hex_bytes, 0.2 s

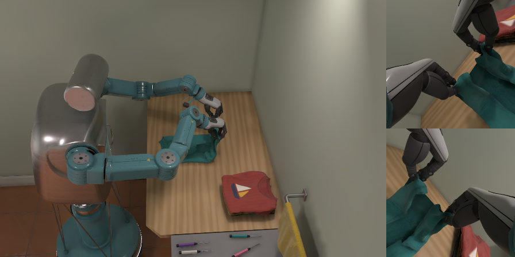R 135 1292 1248, 19 98 2, 94 -19 30, 1, tips 14 36 125, 20 51 126, 4 52 127. L 127 1292 1375, 19 98 1, -97 18 18, 0, tips 14 -37 124, 24 -49 125, 3 -48 125. Base. Camera 2220, 1 71 71, 100 -2 0

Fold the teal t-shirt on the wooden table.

81E77274383580F801FFF80080080080080080080080080082589C7427DD8087F3FFF800800800800800800800800800800800800
